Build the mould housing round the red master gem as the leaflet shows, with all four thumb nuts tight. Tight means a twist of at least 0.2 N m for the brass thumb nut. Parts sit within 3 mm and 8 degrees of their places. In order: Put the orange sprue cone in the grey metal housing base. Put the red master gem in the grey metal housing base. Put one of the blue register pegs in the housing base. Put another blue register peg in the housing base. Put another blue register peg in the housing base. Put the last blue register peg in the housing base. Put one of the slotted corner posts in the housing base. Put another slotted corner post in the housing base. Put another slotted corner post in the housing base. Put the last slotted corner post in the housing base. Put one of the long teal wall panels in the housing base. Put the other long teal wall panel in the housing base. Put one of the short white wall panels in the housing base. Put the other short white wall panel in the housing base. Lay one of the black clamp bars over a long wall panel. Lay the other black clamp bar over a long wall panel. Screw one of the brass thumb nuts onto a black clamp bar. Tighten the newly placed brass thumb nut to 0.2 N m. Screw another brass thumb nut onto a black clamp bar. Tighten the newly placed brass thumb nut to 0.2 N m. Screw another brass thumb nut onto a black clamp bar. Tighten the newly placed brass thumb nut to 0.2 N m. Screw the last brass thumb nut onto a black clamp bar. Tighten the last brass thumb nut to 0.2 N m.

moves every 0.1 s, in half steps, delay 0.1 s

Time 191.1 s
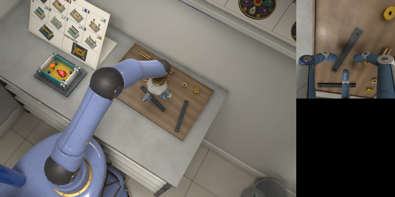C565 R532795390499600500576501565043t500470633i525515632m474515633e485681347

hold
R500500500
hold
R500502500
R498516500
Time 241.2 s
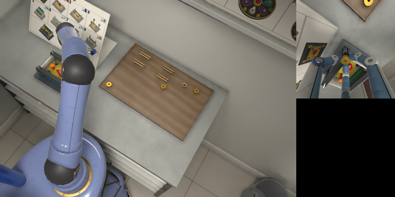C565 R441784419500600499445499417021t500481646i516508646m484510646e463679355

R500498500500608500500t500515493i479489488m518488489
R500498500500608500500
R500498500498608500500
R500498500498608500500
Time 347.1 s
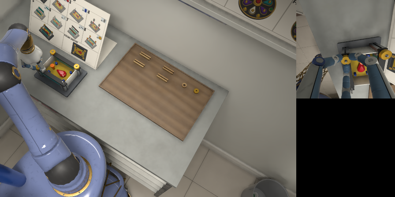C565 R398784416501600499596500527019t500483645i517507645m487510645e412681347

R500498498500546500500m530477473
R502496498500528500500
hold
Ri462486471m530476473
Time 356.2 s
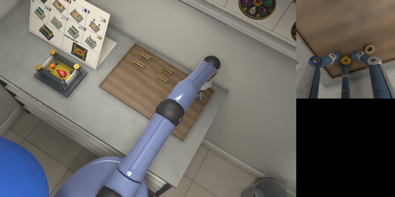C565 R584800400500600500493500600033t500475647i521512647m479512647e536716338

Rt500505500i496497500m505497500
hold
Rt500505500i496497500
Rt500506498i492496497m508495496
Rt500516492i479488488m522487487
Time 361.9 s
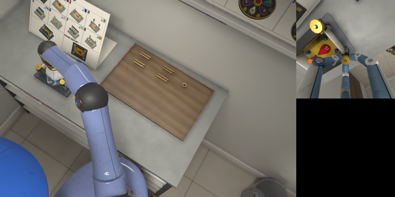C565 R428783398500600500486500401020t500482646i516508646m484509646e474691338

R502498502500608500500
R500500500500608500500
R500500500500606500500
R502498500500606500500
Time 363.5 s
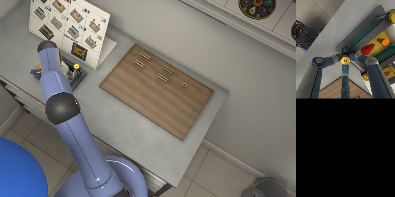C565 R428783399501600500539500592020t500481646i516508646m484508646e454689329

R500498500500606500500
R500500500500608500500
R500500502502608500500i482491490m517490490
R502498502502608500500
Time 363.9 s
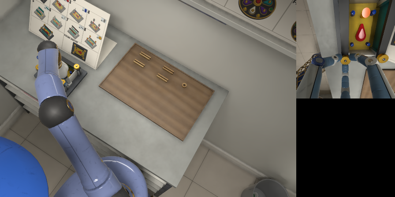C565 R428783398501600500594499535020t500481646i516508646m484508646e450691326

R502498500500608500500
R502500500500608500500t500515493m519489489e473512488
R502498500502598500500
R502498500502560500500
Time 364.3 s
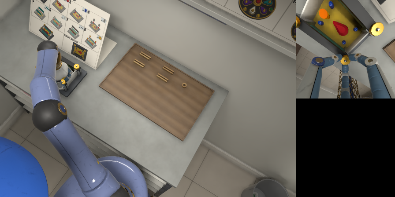C565 R428783399501600500593499464020t500481646i515508646m484508646e444693324

R502498502500520500500
hold
Rt500514493i484490490m518489489
Rt500510495i488492493m514492492
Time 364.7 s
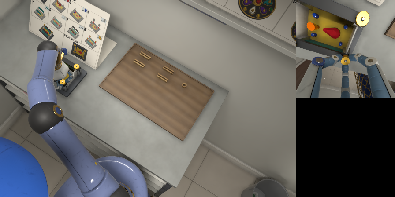C565 R428783399500600500573500432020t500482646i515509646m484508646e443693323

Rt500504499i496497498m505497498
Rt500499500i500501500m500501500
R502498500500494500500t500499500i501501500m499500500
R502498500500486500500t500498500i501501500m499500500
R500496500500470500500t500498500i502501500m499501500
R500494498500452500500t500495500i505502500m496504499
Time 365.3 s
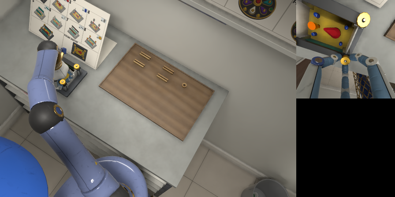C565 R428783399501600500576500435025t500479646i517510646m481509647e443693324

R500494498500428500500t500495500i505503500m495504499
R500498500500408500500i505502500m496503499
R500500500500402500500t500498500m498501500
R500500500500400500500i502501501
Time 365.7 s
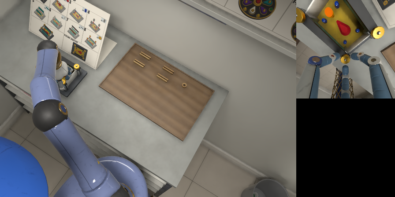C565 R428782399500600500598500483035t500474646i522513646m477513646e447691325

R500498500500398500500
R500498500500398500500
R500498500500400498500
R500500500500400498500e515498508
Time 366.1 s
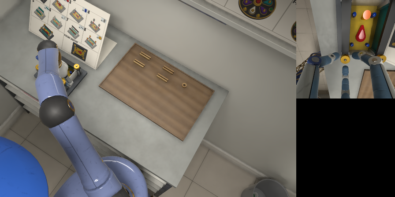C565 R428782399500600500587500549038t500473646i524514647m476513646e452689327

R500500500498400500500
R500498498498400500500
R500498500500400500500
R500500500500398500500
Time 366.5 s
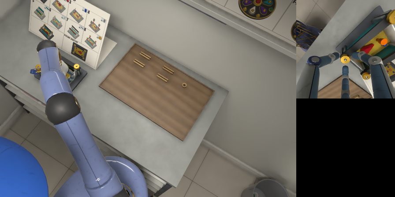C565 R428782399501600500519500598038t500473646i524514647m476513646e456688329

R502500500500400500500
R502500500500400500500
R500498500498398500500
R500500500498400498500
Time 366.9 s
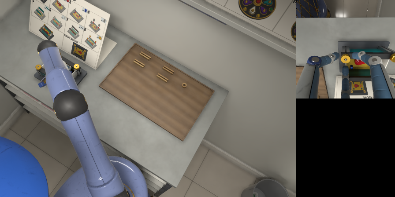C565 R428782399500600500453500588038t500473646i524514647m476513646e461688331

R500500498500400500500
R500500498500400500500e515500506
R500498500500400500500
R498500500500398500500
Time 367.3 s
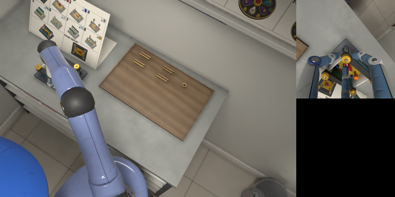C565 R428782399501600500402500521038t500473646i524514647m476513646e465688334

R502500500500398500500
R502500500500400500500
R500500500500400500500
R498500498500400500500
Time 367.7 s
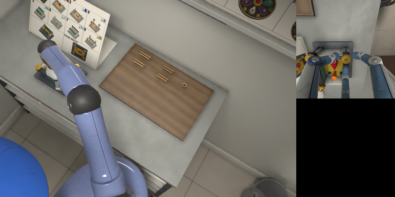C565 R428782399500600500416500446038t500473646i524514647m476513646e470690336

R500498498500400500500
R502498500500406500500
R500500500500440500500
R500500500
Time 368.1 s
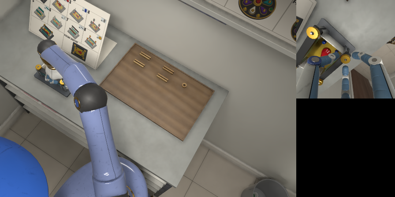C565 R428782399500600500476500403038t500473646i524514647m476513646e474691339

hold
hold
R500502500t500502501i497498500m502500501
R500504500t500504501i495497500m507497501
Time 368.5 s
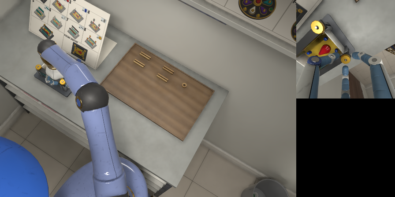C565 R428782399501600500484500401038t500473646i524514647m476513646e474692339

R500506500502502500500t500505500i495497500m504498500
R500506500502506500500t500506500i495497500m505497500
R500502500500518500500t500505498i495497498m505497498
R500500500500536500500t500513495i484491492m517490492
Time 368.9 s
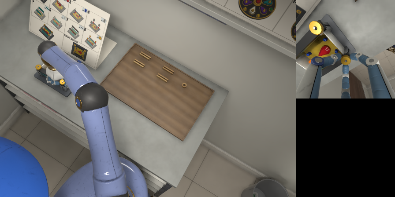C565 R428783399500600500482500402027t500479647i519511647m481511647e474692339

R500498500500566500500t500502499i497499499m503498499
R500498500500592500500t500507498i490495496m509494496
R500498500500604500500t500512494i483491491m515490491
R500498500500604500500t500515493i480490489m518488489
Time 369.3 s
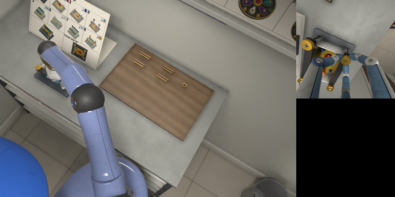C565 R428784399501600500431501427021t500482646i517509646m484510646e472691337

R500498500500604500500t500513494i482491490m516489491
R500498500500606500500t500512495i483492491m515490492
R500498500500606500500t500511495i483493491m514490492e472494484
R500498500500606502500i484493492m513491493
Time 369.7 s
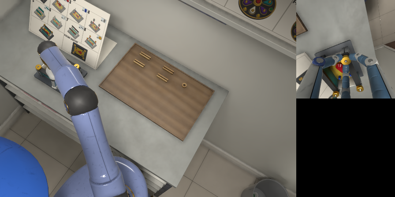C565 R428784399501600500400501500020t500482646i517508646m484510646e467690335

R500498500500606500500t500510495i485494492m512491493
R500498500500604500500i485494493
R500498500502604500500t500510496m511492494
R500498500502606500500m512492494
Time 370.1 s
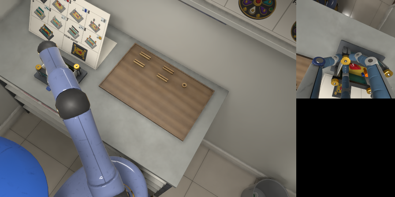C565 R428784398501600500431501572021t500482646i517509646m484509646e462689332

R500498502500606500500t500510495m512492493
R502498502500606500500
R502498500500604500500t500510496i487495494m512493494
R502498500500606500500
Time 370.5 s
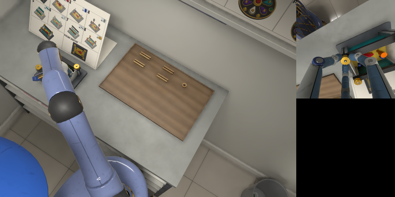C565 R428784399501600500506500600021t500481646i516508646m484509646e457689330

R502498500502606500500t500511495i485494493m513492493
R502498500502606500500
R502498500500604500500t500510495i487495493m512493494
R502498500500604500500e474508486
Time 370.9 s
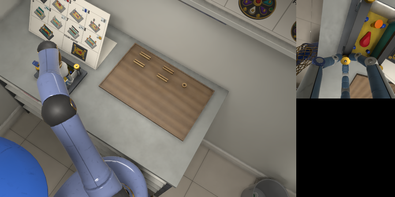C565 R428784399500600500576500565021t500481646i516508646m484509646e452690328

R502498500502606500500t500509496i488495494m511494494
R502498500502606500500t500511496i487495494m512493494
R502498500500606500500t500512495i486494493m513492493
R500498500500606500500m514492493
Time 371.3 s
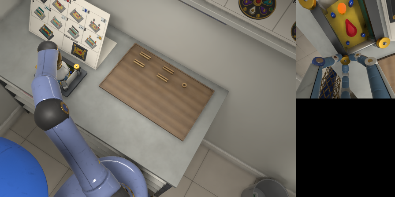C565 R428784399500600500600500500021t500481646i516508646m483509646e447691325

R500498500500606500500t500511495i487494493m513493493
R502498498500606500500t500510496i488494494m512493494
R502498498500606500500t500509496
R502498500500598500500i489495495m511493494
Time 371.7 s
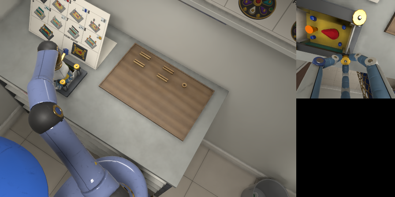C565 R428784399500600500568500427021t500482646i516509646m483509646e443694323

R500498500500560498500t500508496i490495495m510494495
hold
R500498500500502500500
hold
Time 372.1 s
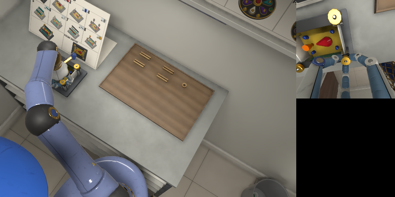C565 R428784399501600500527500404021t500482646i516509646m483510646e440695322

Rt500506497i491496496m509495496
Rt500502499i497498499m503498499
Rt500499500i501500500m499500500
R500498498500494500500t500499500i501501500m499500500
R500496498500486500500t500498500i501501500m498501500
R500494498500472500500t500498500i502501500
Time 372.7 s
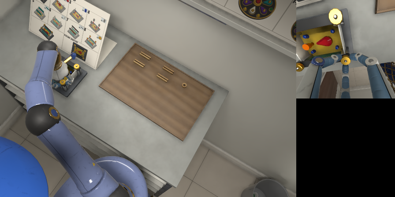C565 R428783399501600500531500405025t500480646i518510647m481510647e440695322

R500494498500454500500t500494500i505503500m495503500
R502496500500426500500e510492501
R502498500500404500500i504502500
R500498500500396500500t500498500
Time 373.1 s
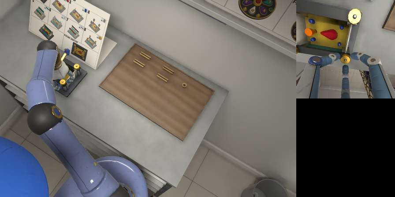C565 R428783398501600500562500422034t500475646i521512647m478512647e442694323

R500500500500394500500
R500500500500394500500
R500498500500394500500
R500498500500394500500
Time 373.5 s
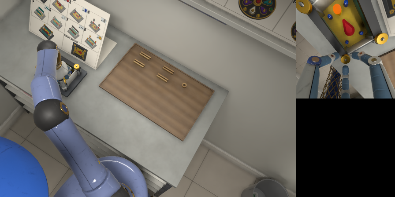C565 R428783398501600500600499501037t500473646i523513647m476513647e447691325

R500498500500394500500
R500500500500394500500
R500500500500394500500
R502498500500394500500
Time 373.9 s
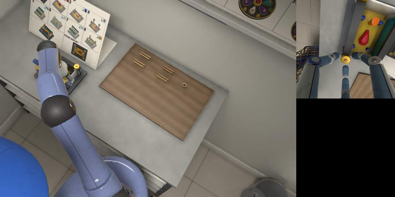C565 R428782398500600500575500566038t500473646i523513647m476513647e452689327

R500498498500394500500e515498508
R500500500500396498500
R500500500500394498500
R500498500498394500500
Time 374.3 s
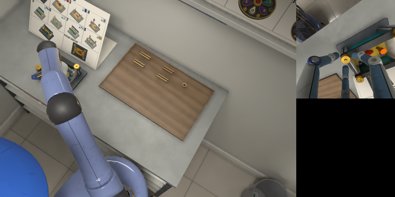C565 R428783398501600501493499600038t500473646i523513647m476513647e456688329

R500498500498394500500
R500500500500394500500
R502500498500394500500
R502500498500394500500
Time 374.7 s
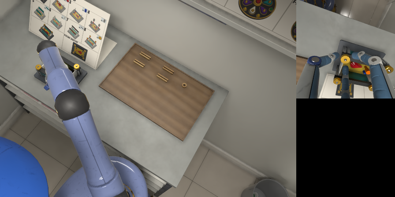C565 R428782398500600500422500563038t500473646i523513647m476513647e461688331

R500500500500394500500
R500500500500394498500
R500500500500396498500
R500498500500394500500
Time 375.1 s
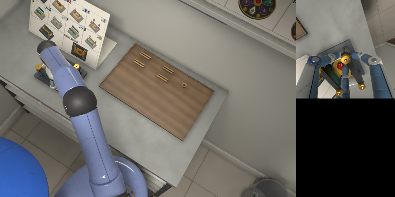C565 R428783398501600500400501497038t500473646i523513647m476513647e466689334

R500498500500394500500
R500500500500392500500
R500500500500394500500
R500500500500396500500e515506508
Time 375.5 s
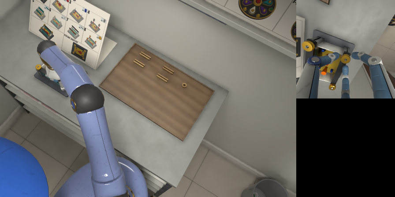C565 R428782398501600500435501424038t500473646i523513647m476513647e471690337

R500500498500394500500
R500500498500394500500
R500500500500402500500
R500498500500440500500
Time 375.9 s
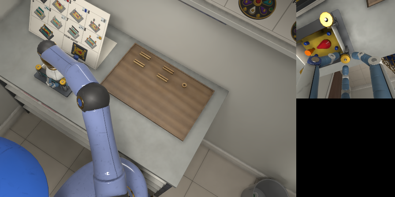C565 R428783398500600500519500402038t500473646i523513647m476513647e475692339

hold
hold
R500500500
R500500500500500500500t500502500i497499500m503498500
R500502500t500504500i495497500m505497500
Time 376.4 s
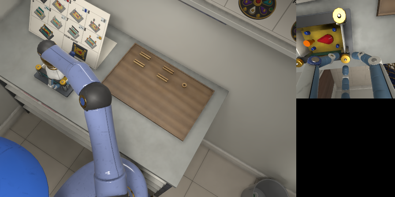C565 R428782398501600500536500407038t500473646i523513647m476513647e477693340

R500506500t500504500m505497500
R500506500500502500500t500504501i495497500m505497500
R500504500500506500500t500504501m504498500
R500502500500518500500t500501500i498499499m502499499
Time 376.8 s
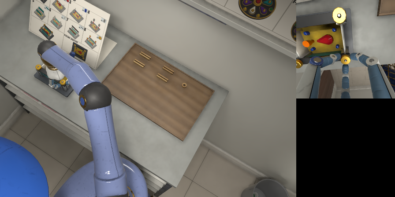C565 R428783399501600500536500407027t500477647i518510647m481510647e477693340

R500502500500536500500t500505497i492496496m508496496
R500502500500566500500i492496496
R500500500500594500500t500506498i490495496m509494496
R500498500500606500500t500509496i485493493m514491493
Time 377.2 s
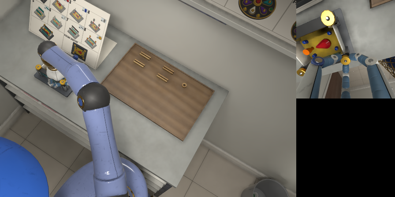C565 R428784398501600500507500400022t500480646i517508646m484510646e475693339

R500498500500606500500t500515493i478489488m520487488
R500500500500608500500t500517491i476488485m522486485
R500498500500608500500t500516492i478489486m521487486
R500498500500606500500t500515493i479490488m520488488
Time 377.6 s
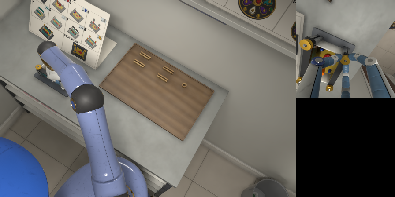C565 R428784398500600500431500427020t500481646i516508646m485509646e471691337

R502498500500608500500
R502498500500608500500i479491488
R500498500500606500500
R500498500500608500500
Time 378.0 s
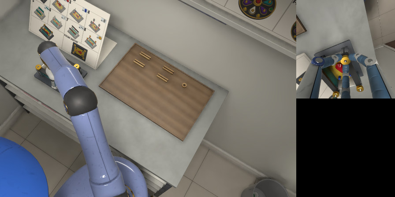C565 R428784398500600500400500501020t500481646i516508646m485509646e466689334

R502498500500608500500t500513493i480491488m519488488
R502498500500608500500i480491489e472496486
R500498500500608500500t500513494
R500498500500608500500i479490488
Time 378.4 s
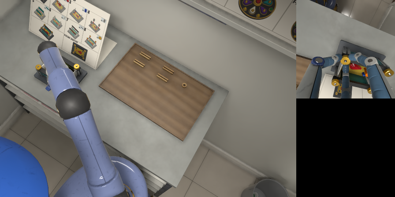C565 R428784399500600500433500574020t500481645i516508646m485509646e461689332

R500498498500606500500t500515493i479490487m520488487
R500498498500606500500
R500498498502608500500
R500498500502608500500
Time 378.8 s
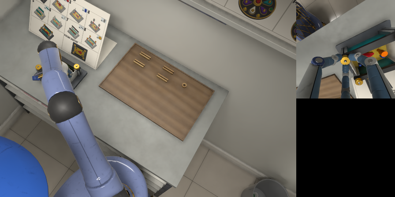C565 R428784399500600500509500600020t500481646i516508646m485509646e456689330

R500498500500608500500
R500498500500606500500t500514493i480491488m520488488
R500498498500606500500
R500498498502608500500
